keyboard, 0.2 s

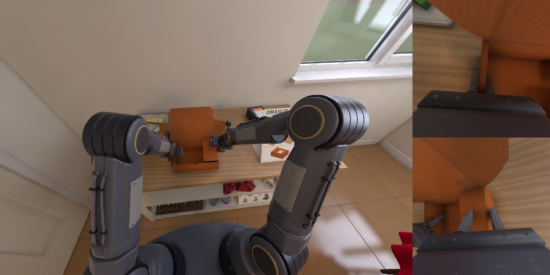R 44 582 483, -31 83 47, 94 33 5, 39. L -181 654 474, -3 89 46, 100 0 8, 9. Base. Head -8 47. Camera 676, 0 73 69, 100 0 0

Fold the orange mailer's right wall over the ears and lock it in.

R> x1 L> x9
